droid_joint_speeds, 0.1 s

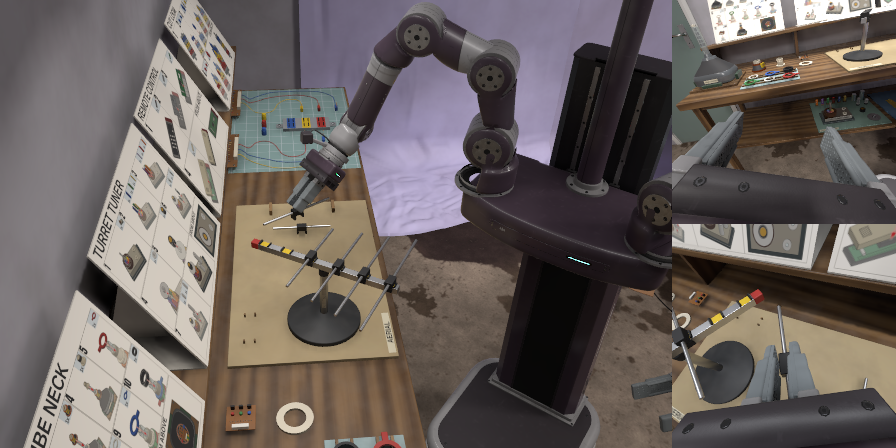R joints 72 6 50 102 104 39 29, 311 -523 201, 71 -22 -66, -30 -96 0, 15. L joints 68 63 18 111 -112 -73 147, 314 293 114, 67 -71 -22, -73 -59 -35, 94. Torso joints 708. Base. Camera 1255 293 1075, -64 -48 -60, -60 80 1

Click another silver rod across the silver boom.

[-0.59, 0.18, -0.42, -0.09, -0.63, 0.10, 0.54, 1.00, 0.00, 0.00, 0.00, 0.00, 0.00, 0.00, 0.00, 0.00, 0.000, 0.000, 0.000, 0.00]
